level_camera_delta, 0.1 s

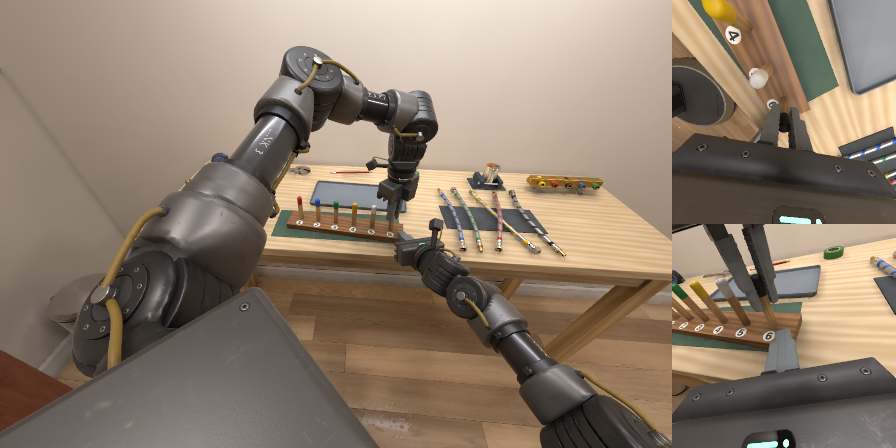R 187 501 537, -20 33 92, 98 0 21, 0. L 162 460 578, -1 100 0, 76 0 65, 13. Camera 534, 0 65 76, 100 0 0

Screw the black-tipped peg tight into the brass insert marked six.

R502507500498500499500 L500501500499554500495
